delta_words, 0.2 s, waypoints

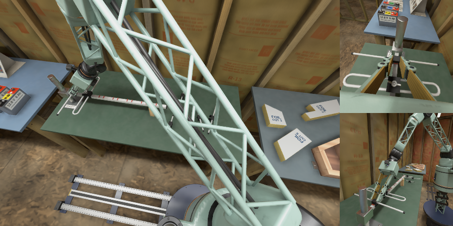R -578 658 595, -70 70 13, 18 0 98, 27. Base. Camera 799, 0 84 55, 100 0 0

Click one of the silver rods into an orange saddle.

R right 1 open 15 B500500500
